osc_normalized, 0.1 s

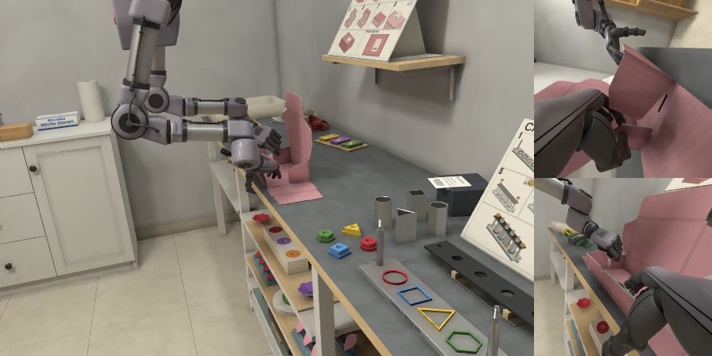R 265 -100 830, -7 46 -88, 76 60 26, 84, tips 15 -2 124, 25 97 125, 5 96 126, -15 96 122, -38 95 107. L 392 106 843, 70 -20 -68, 0 96 -29, 0, tips 15 -37 108, 21 -49 109, 5 -45 63, -12 -43 56, -28 -41 51. Base. Camera 49 -1466 1318, 17 93 -33, 98 -21 -8

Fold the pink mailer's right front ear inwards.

[0.032, -0.025, 0.034, 0.000, 0.000, 0.000, -0.73, 0.000, 0.000, 0.000, 0.000, 0.000, 0.000, 0.000, 0.000, 0.000, 0.000, 0.000, 0.000, 0.000, 0.000, 0.000, 0.000, 0.000, 0.000, 0.000, 0.000, 0.000, 0.99, 0.000, 0.000, 0.000, 0.000, 0.000, 0.000, 0.000, 0.000, 0.000, 0.000, 0.000, 0.000, 0.000, 0.000, 0.000, 0.000, 0.000, 0.000]
